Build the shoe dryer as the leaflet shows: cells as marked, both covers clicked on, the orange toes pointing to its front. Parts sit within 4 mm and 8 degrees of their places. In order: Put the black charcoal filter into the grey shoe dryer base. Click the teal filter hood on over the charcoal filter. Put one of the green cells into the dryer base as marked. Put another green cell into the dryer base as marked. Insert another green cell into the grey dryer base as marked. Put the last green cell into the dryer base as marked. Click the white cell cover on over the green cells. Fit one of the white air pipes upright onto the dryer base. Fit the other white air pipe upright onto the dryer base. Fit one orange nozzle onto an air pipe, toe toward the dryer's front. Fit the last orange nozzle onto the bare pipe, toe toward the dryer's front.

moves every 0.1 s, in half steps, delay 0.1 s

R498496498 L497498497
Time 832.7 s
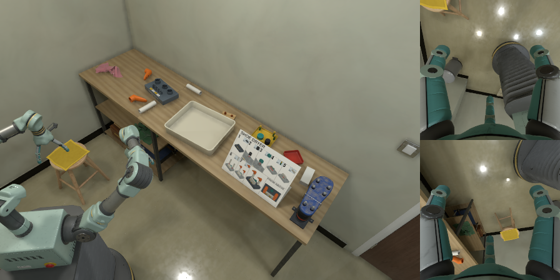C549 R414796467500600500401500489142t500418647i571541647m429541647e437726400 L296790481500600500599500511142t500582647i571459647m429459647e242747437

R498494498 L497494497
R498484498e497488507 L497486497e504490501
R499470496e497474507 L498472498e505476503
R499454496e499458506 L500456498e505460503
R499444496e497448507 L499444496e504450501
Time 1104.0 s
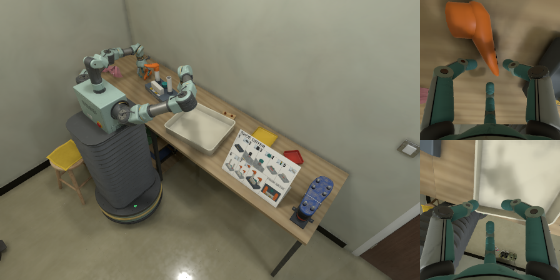C549 R471787595494599515555516418048t500468647i528516646m472516646e480724515 L375843739505600501599495489053t500535647i530482646m470483647e326771685

L498530497
L498518497
hold
hold
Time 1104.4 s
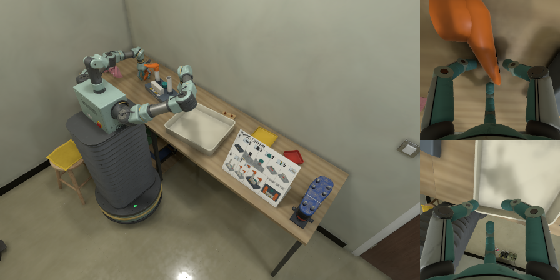C549 R471787595494599515555516418048t500468647i528516646m472516646e480724515 L375849739505600501599495489053t500535647i530482646m470483647e328775685

hold
Lt500489500i493504500m509505500
Lt500486500
Lt500487500m509505500
hold
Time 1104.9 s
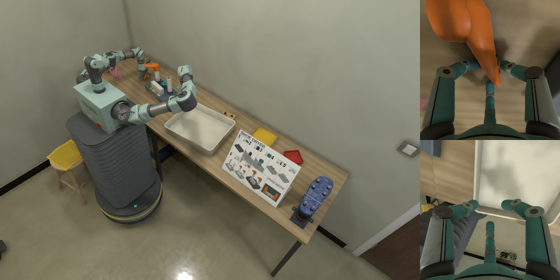C549 R471787595494599515555516418048t500468647i528516646m472516646e480724515 L375849739505600501599495489036t500524647i524486646m477487647e328775684

Lt500496500m504502500
Lt500495499m505503499
Lt500494498i499502501m506504499
Lt500493497m506505498
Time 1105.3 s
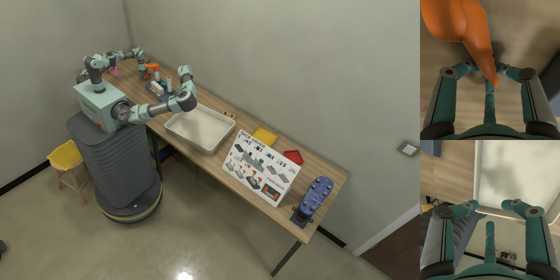C549 R471787595494599515555516418048t500468647i528516646m472516646e480724515 L375849738505600501599495489031t500520647i523486646m480487647e328775684

Li498504500m505506497
Lt500494496m504507496
hold
hold
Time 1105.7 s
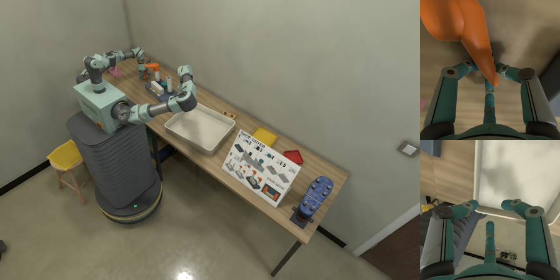C549 R471787595494599515555516418048t500468647i528516646m472516646e480724515 L375849739505600501599495489029t500519646i523487647m482489646e328775684

hold
Rt500496500i504502500m496502500 L498488497
Rt500491500i508504500m492504500 L498476497
L498456497
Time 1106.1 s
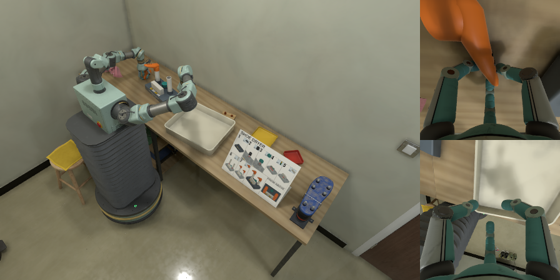C549 R471787595494599515555516418052t500466647i529517646m471517647e480724515 L375849739505600501599495489029t500519646i523487647m482489646e327774685

Ri505503500 L500438496
L500410493
L503388489
L507372480
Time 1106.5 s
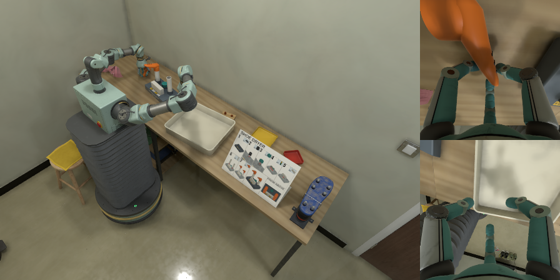C549 R471787595494599515555516418065t500459647i535520646m465520647e480724515 L375840738505600501599495489029t500519646i523487647m482489646e325769685

R497498499 L511368471
R491496512 L514370461496502498500
R481496527502498499500 L519374454490504494500
R472494544503494501500 L522378446482506490500
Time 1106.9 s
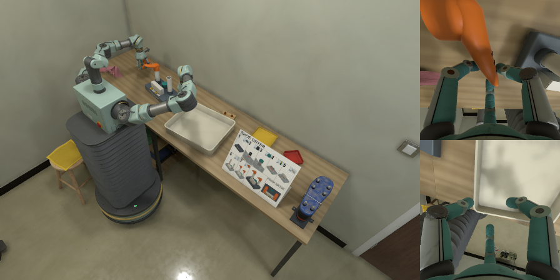C549 R471787596494599515555516418066t500459647i536520646m465520647e479723518 L378815733506600501599494488029t500519646i523487647m482489646e321754686

R466494557504492500500 L525382439477510484500
R462494562505490501500 L525388432473512481500
R460492563507488500500 L527394424469514479500
R460492563507486500500 L529400416467514475500
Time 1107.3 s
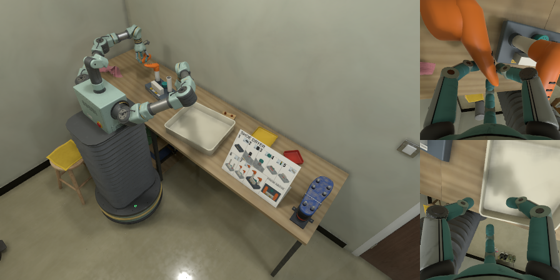C549 R465786606493598516559518421066t500459647i536520646m465520647e479722527 L382796723515598486597483484029t500519646i523487647m482489646e320745684

R462492562509486499500 L534408408467514475500
R462494562509486499500 L536416403467512475500
R462494562509486499500 L537426397467512475500
R460494563509486499500e487496561 L539434392468512473500
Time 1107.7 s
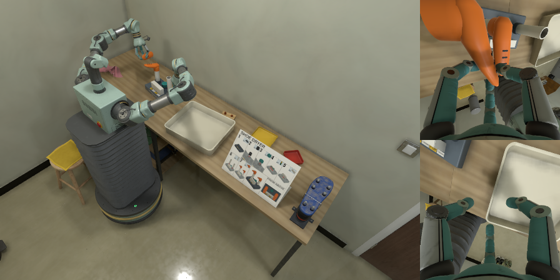C549 R459785616492598520565520427066t500459647i536520646m465520647e478721535 L388781709525592469593468481029t500519646i523487647m482489645e319742684

R462492562509486499500 L538444387468512473500
R459492561509486499500 L540456382468512473500
R461492560509488499500 L540466379468512473500
R462492562509488499500 L541478376468510470500
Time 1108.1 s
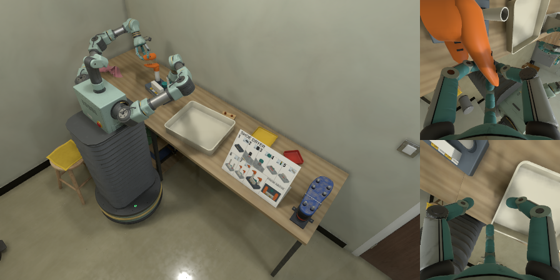C549 R453784627490597524571524434066t500459647i536521646m465520647e476721545 L396771690536579450585450483029t500519646i523487647m482489645e316745684

R464494561509488499500 L543488375468510470500
R462494562509486499500 L543504375468508470500
R462492562509486499500 L542520378468508470500
R462492562506488499500 L538542387471508471500
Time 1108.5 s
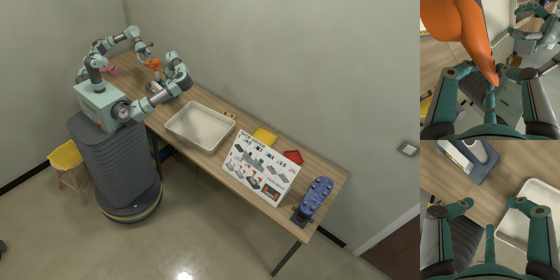C549 R446784639488595527576526441066t500459647i536521646m465520647e472721555 L403769668544561434574434488029t500519646i523487647m482490645e314756686

R461492560506490499500 L533556402474506471500
R459492561 L522562431480504477500
R459492561 L512554458485502483500
R461492560 L505534481492502491500
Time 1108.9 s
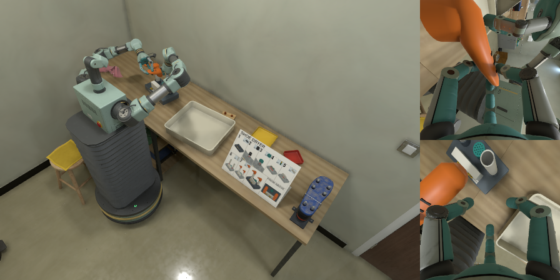C549 R438782651487595530580528447066t500459647i536521646m465520647e466722568 L410778650550540424561421498029t500519646i523486647m482490645e313775685

R465494555 Lt500500502i500501499m498498502
R472494544 Li501502498m497497503
R480496530 L501500497500500500500t500499502i501503497m496496503
R487496514 Li501504497m498498501
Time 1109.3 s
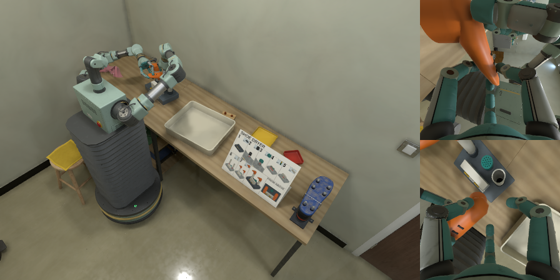C549 R433782661487595530580528447066t500459647i536521646m465520647e460722576 L410781649551537422558419500032t500520648i523486646m479488648e313777685

L500498496t500497499i500504498m501501499
Lt500496497i499504500
hold
hold
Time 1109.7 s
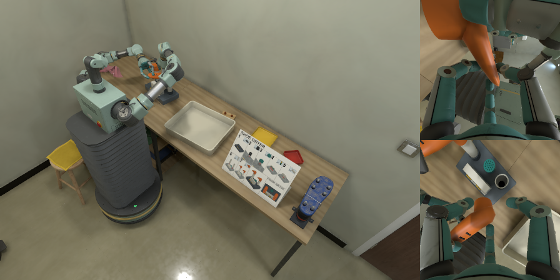C549 R432782663487595530580528447066t500459647i536521646m464521647e459723577 L410781648551537422558419500031t500519647i524487645m479488647e312777685

hold
R501498497
L502498496
hold
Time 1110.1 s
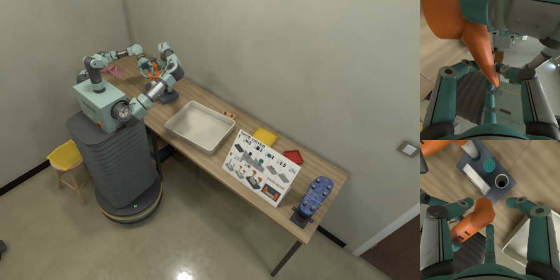C549 R432782663487594530580528447066t500459647i536521646m464521647e459723577 L410781649551537422558419500031t500519647i524487646m479488647e312777685

hold
hold
R502500492506506506500
R505504488509512511500
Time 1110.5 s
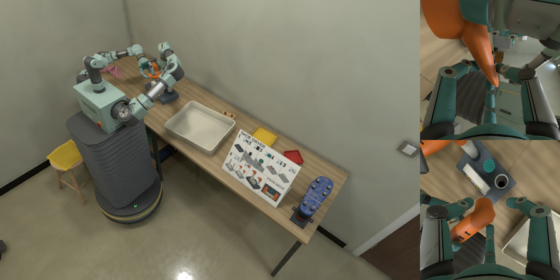C549 R432782663487594530580528447066t500459647i536521646m464521647e460723577 L410781649551537422558419500031t500519647i524487646m479488647e313777685

R509508483511518515500
R506510483511520515500
R496518489508514509500
R481528495
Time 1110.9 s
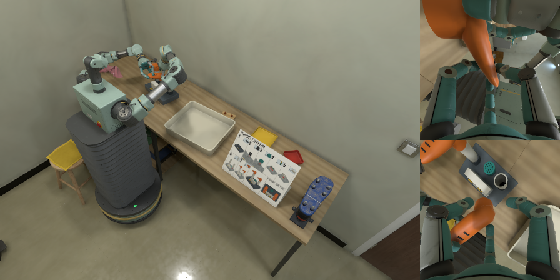C549 R433783661483591537571537441066t500459647i536521646m464521647e466726572 L410781648551537422558419500031t500519647i524487646m479488647e313777685

R472534500501502502500e496514516
R470534501
R475528501
R478522499
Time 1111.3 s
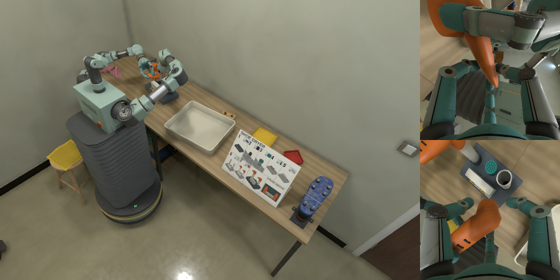C549 R429789661483591538570539440066t500459647i536521646m464521647e465727573 L410781649551537422558419500031t500519647i525487646m479488647e313777685

R487512498
hold
R498500497
hold
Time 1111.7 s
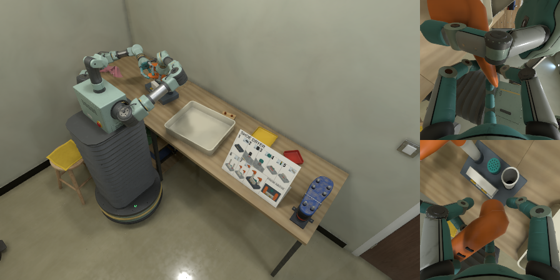C549 R426792662483591538570539440066t500459647i536521646m464520647e464728575 L410781648551537422558419500031t500519647i525487646m479488647e313777685

hold
hold
hold
R501498495
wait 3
R503496494503508501500
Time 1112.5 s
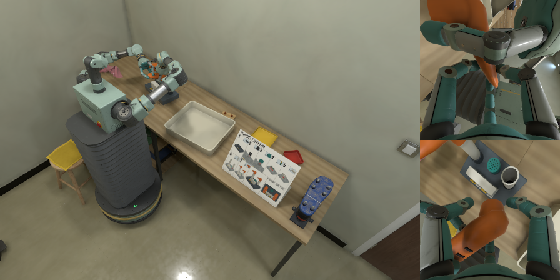C549 R426792661483591538570539440066t500459647i536521646m464520647e465728575 L410781648551537422558419500031t500519647i525487646m479488647e313777685

R506494490504516500500
R506494490504516500500
hold
hold
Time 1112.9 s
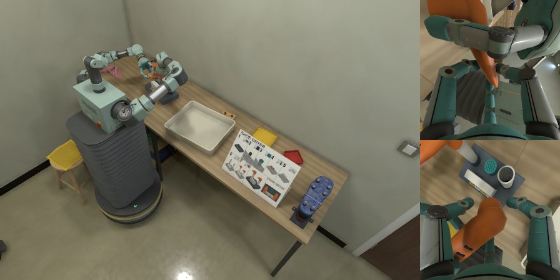C549 R427792661486590541565540435066t500459647i536521646m464520647e465727573 L410781648551537422558419500031t500519647i525487646m479488647e313777685

hold
hold
Rt500505500i496498500m504498500
hold
Rt500505500i496498500m504498500
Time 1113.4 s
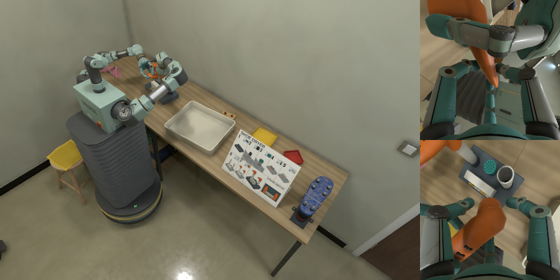C549 R427792661486590541565540435062t500462647i534520646m466520647e465727573 L410781649551537422558419500031t500519647i525487646m479488647e313777685

Rt500505500i496498500m504498500
Rt500505500i496498500m504497500
Rt500505500i496498500m504497500
Rt500505500i496498500m504498500
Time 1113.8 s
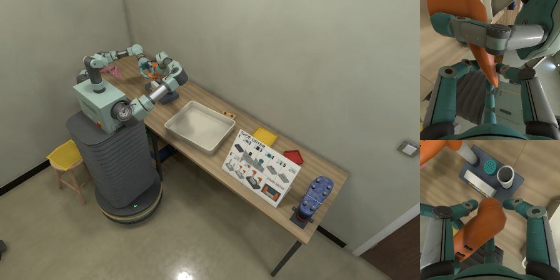C549 R427792661486590542565540435049t500469647i529517646m471516647e465727573 L410781648551537422558419500031t500519647i525487646m479488647e313777685

Rt500505500i496498500m504498500
Rt500505500i496498500m504498500
Rt500501500i499499500m501499500
Rt500511496i486491494m515491494
Rt500522489i473483485m528484484
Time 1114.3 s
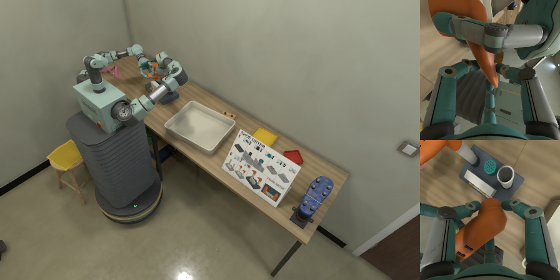C549 R427792661486590541565540435042t500472647i526516646m474515647e465727573 L410781649551537422558419500031t500519647i525487646m479488647e313777685

Rt500529484i465479477m536480476
Rm534480478
Rt500527486
hold
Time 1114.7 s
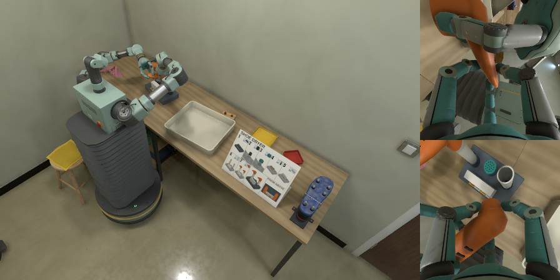C549 R427792661486590542565540435040t500474645i525516646m476514646e465727573 L410781648551537422558419500032t500520647i525487646m479488647e313777685

hold
Lt500501500i499500500
Lt500501500i499500500
Lt500501500i501499500m499499500
Lt500502500i503499500m497498500
Lt500503500i504498500m496497500
Lt500511500i507496500m493496500
Li505497501
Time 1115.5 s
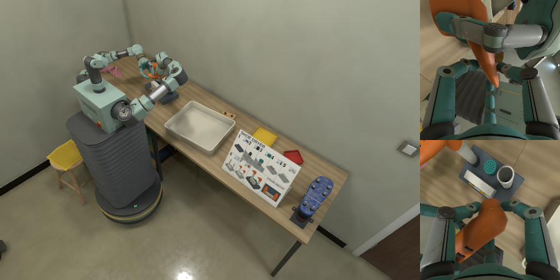C549 R427792661486590542565540435040t500474645i525516646m476514646e465727573 L410781648551537422558419500038t500523647i527486646m476486647e313777685

Li501498500m497499499
Li497500500
hold
hold
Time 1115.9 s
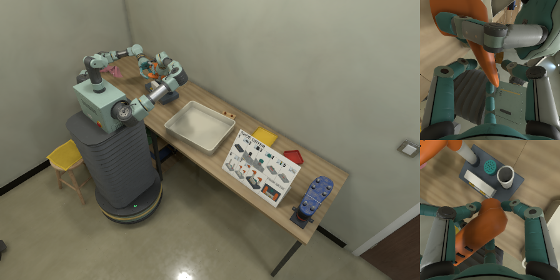C549 R427792661486590542565540435040t500474645i525516646m476514646e465727573 L410781649551537422558419500048t500532647i528484646m473484646e313777685

hold
L495494503
L487488514
L478480529
L470476541
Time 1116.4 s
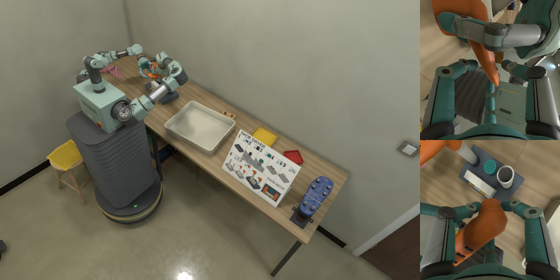C549 R427792661486590542565540435040t500474645i525516646m476514646e465727573 L410781650551537422558419500048t500532647i528484646m473484646e312777685

L470474543
L472478539
L480484526
L489490513
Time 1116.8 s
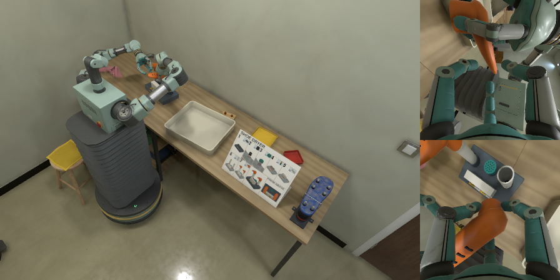C549 R427792661486590542565540435040t500474645i525516646m476514646e465727573 L404777658551537422558419500048t500532647i528484646m473484646e308774685

L497494502
hold
hold
B499500505
B498500518
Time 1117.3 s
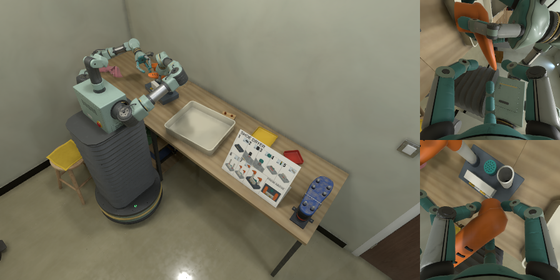C549 R427792661486590542565540435040t500474645i525516646m476514646e465727573 L403776659551537422558419500048t500532647i528484646m473484646e308773685

B495501536
B493502552
B492502560
B492501560
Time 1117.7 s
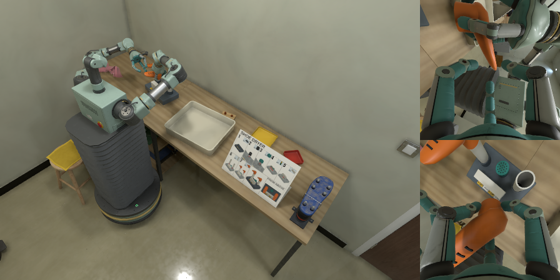C549 R412792667481590540572540443040t500474645i525516646m476514646e459727587 L389776663560537429558419506048t500532647i528484646m473484646e287773676

B493501552
B495501538
B498501519
hold
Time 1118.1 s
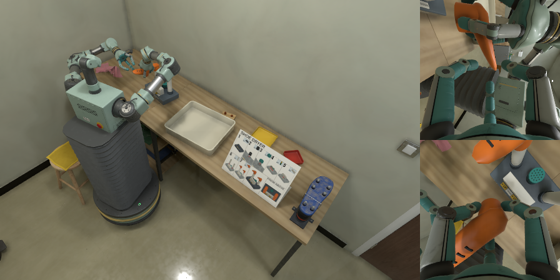C549 R394791673476590537579540453040t500474645i525516646m476514646e453727597 L371776666569537437556419514048t500532647i528484646m473484646e273773668

Ri466478477m534481478
hold
hold
hold
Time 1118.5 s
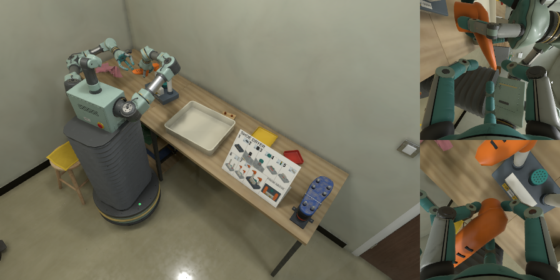C549 R394792674476590536579540454040t500474645i525515646m476515646e453727598 L371776666569537438557419515048t500532647i528484646m473484646e272773667

R527498499495498495500 L477508500504494505500
R557500505487496489500 L455520509507488510500
R592502509479494483500 L426532517511482516500
R607504511473492478500 L408536520513478517500
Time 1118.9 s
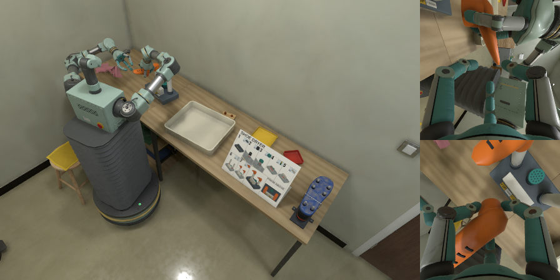C549 R399792674479592532581535453040t500474645i525515646m476515646e452727598 L366779667570541442559421515048t500532647i528484646m473484646e265773664

R618506513471490477500 L400540520516476518500
R620506512469490478500 L403538519514478519500
R617508511469490478500 L423530515511482516500
R611510510471490479500 L445522511507486510500
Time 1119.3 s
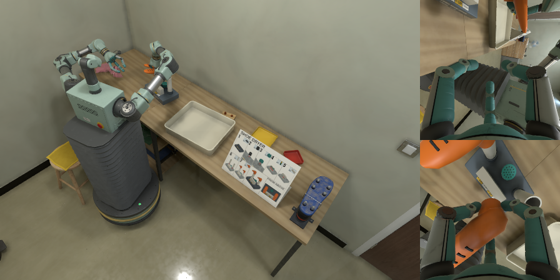C549 R417793676489598517587518453040t500474645i525515646m476515646e449727601 L351785671572551454564425517048t500532647i528484646m473484646e253771658

R590510508477492484500 L470510504506492507500
R566508506484494488500 L487504499
R535504500 L497498497
R518500497
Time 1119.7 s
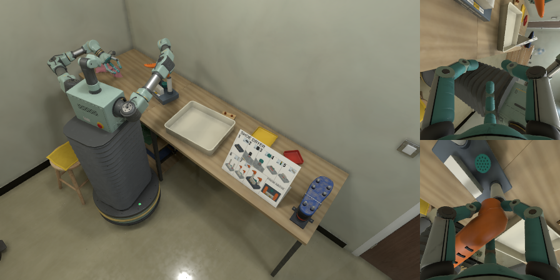C549 R435796678499600500590501456040t500474645i525515646m476515646e442731607 L344789673572557461567428518048t500532647i528484646m473484646e247770654

hold
hold
hold
R501508498499500498500
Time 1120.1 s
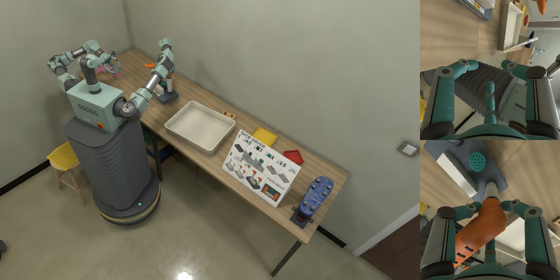C549 R436796678500600500590500457040t500474645i525515646m476515646e442731607 L343789673572557461567428518048t500532647i528484646m473484646e247770654

R502516499
R502524499
R501524498499500498500
R501526496
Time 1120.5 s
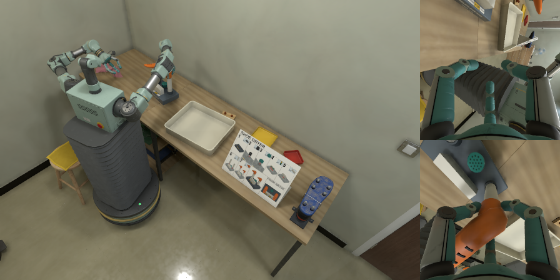C549 R436800679501600499590499457040t500474645i525515646m476515646e442733608 L343789673572557460567428518048t500532647i528484646m473484646e247770654

R501526496
R501528496
R501534496
R501538496
